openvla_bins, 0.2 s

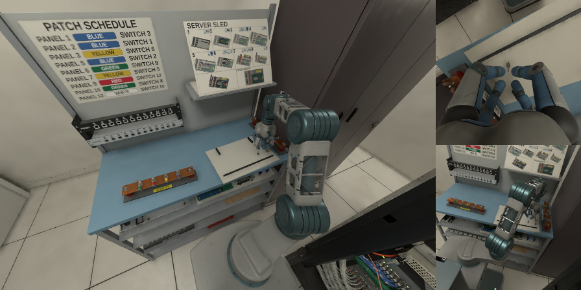R 246 -1 832, 0 71 70, -70 -50 51, 25, tips 0 -22 157, 22 0 157, 0 22 157, -22 0 157. Base. Camera 675, 0 -71 -70

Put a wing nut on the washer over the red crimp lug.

128 142 142 128 129 129 39 128 128 128 128 128 128 128 128 128 128 128 128 128 128 128
